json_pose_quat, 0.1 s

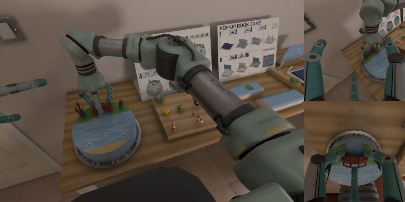R 544 40 115, -8 -2 -100, -49 -87 6, 56, tips 0 -36 146, 30 18 146, -31 19 146. L 468 206 307, 76 -46 -46, -36 -89 28, 142, tips 0 82 147, 71 -41 147, -71 -41 147. Base. Head -19 46. Camera 102 -23 551, 65 -22 -72, -32 -95 0
{"right": {"position": [0.544, 0.040, 0.115], "rotation": [0.021, 0.966, -0.254, -0.037], "gripper": 0.056, "thumb": [0.000, -0.036, 0.146], "index": [0.030, 0.018, 0.146], "middle": [-0.031, 0.019, 0.146]}, "left": {"position": [0.468, 0.206, 0.307], "rotation": [0.217, 0.851, -0.094, 0.470], "gripper": 0.142, "thumb": [0.000, 0.082, 0.147], "index": [0.071, -0.041, 0.147], "middle": [-0.071, -0.041, 0.147]}, "base": [0.000, 0.000, 0.000], "head": [-0.327, 0.804]}

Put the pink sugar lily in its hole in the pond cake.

{"right": {"position": [0.545, 0.034, 0.137], "rotation": [0.022, 0.965, -0.258, -0.037], "middle": [-0.031, 0.018, 0.146]}, "left": {"rotation": [0.216, 0.850, -0.095, 0.470]}}
